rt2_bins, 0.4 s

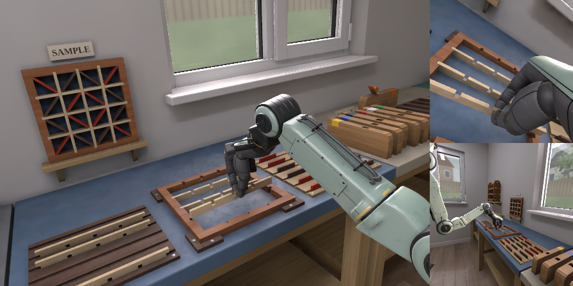R 541 -270 48, 7 -1 -100, 68 -73 6, 0, tips 20 46 148, 22 68 150, 8 54 76, -14 52 67. Base. Camera 319 378 449, 36 -86 -37, -93 -36 -9

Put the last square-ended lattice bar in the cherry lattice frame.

0 127 129 125 127 124 126 255 128 128 128 128 128 128 128 128 128 128 128 128 128 128 128
